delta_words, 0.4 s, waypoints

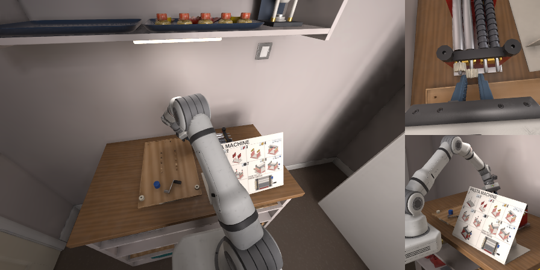R -62 642 664, 52 85 10, 19 0 -98, 21. Base. Camera 1608, 0 67 74, 100 0 0

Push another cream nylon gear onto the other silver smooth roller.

R right 2 tipaway 0 close 21 B500500500
